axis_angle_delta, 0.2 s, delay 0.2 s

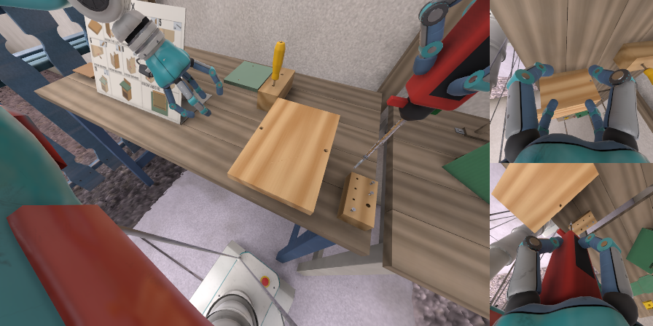R 390 -32 1150, -1 3 -100, 24 -97 -3, 34, tips 0 -25 122, 22 0 122, 0 23 122, -25 0 122. L 353 311 997, 31 -41 -86, 62 77 -14, 70, tips 0 42 123, 42 0 123, 0 -42 123, -42 0 123. Base. Head 35 55. Camera 135 41 1228, 47 33 -82, 57 -82 0

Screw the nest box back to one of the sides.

right position: -0.5 4.3 4.0; rotation: -0.01 -0.04 1.00 11.8; gripper: 1.9; thumb: 0.0 3.9 -3.0; index: -4.7 0.1 -5.0; middle: 0.0 -4.7 -5.0; ring: 5.0 0.1 -5.1
left position: 0.0 0.0 0.0; gripper: 7.0; thumb: 0.0 0.0 0.0; index: 0.1 0.0 0.0; middle: 0.0 0.0 0.0; ring: 0.0 0.0 0.0
base: 0.0 0.0 0.0
